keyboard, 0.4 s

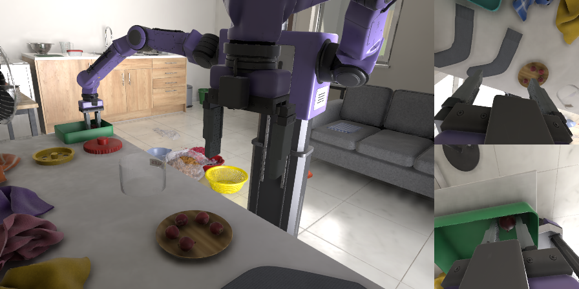R -555 425 1323, 1 100 0, 73 -1 69, 36. L 44 160 386, 0 100 0, -81 0 59, 94. Base. Camera 1234, 2 35 94, 100 -5 0

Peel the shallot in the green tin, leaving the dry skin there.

R> a1 r2 s1 i4 l4
